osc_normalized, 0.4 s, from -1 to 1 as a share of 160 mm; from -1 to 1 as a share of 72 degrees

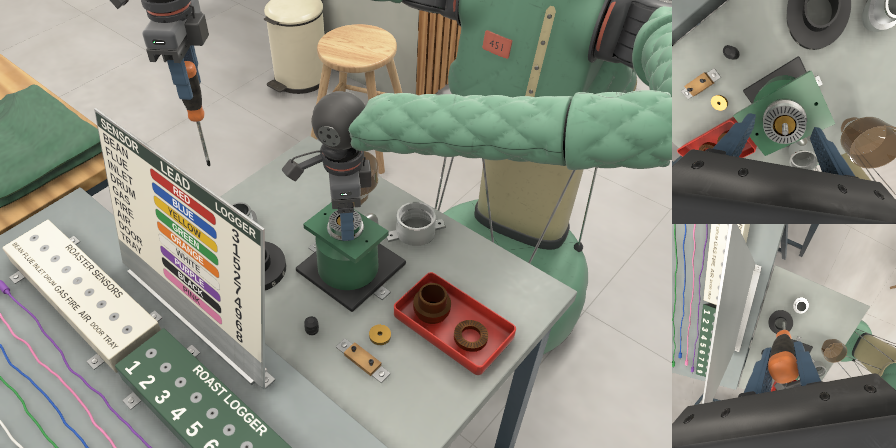R 769 -305 402, 0 1 -100, -91 -41 -1, 29. L 683 -84 151, 0 0 -100, -79 -61 0, 77. Camera 1343 394 989, -55 -42 -72, -56 83 -5

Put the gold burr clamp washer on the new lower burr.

[-0.004, 0.000, 0.003, 0.000, 0.000, 0.000, 0.57, 0.222, 0.305, 0.153, 0.002, 0.001, 0.125, -0.05]
